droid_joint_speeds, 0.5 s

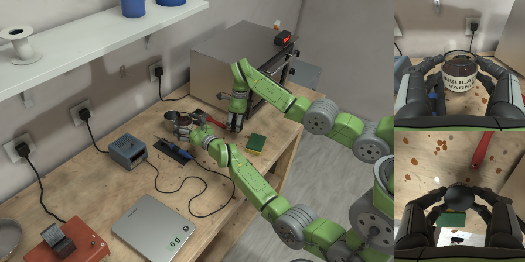R joints -4 28 59 23 125 141 -159, 629 -159 65, -1 0 -100, 31 -95 0, 43, tips 19 -30 146, 18 30 146, -18 29 146, -18 -30 146. L joints -16 0 49 52 3 -19 97, 764 8 113, 96 -26 -11, -26 -97 1, 57, tips 18 37 146, 18 -37 147, -18 -40 147, -18 41 146. Torso joints 649. Camera 183 680 865, 46 -59 -67, -78 -62 1

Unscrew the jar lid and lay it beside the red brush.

[0.00, -0.07, -0.19, 0.15, 0.15, -0.21, 0.15, 0.78, 0.000, 0.000, 0.000, 0.000, 0.000, 0.000, 0.000, 0.000, 0.000, 0.000, 0.000, 0.000, 0.23, 0.48, -0.34, -0.20, 0.84, 0.01, -0.84, 0.67, 0.000, 0.000, 0.000, 0.000, 0.000, 0.000, 0.000, 0.000, 0.000, 0.000, 0.000, 0.000, 0.000]
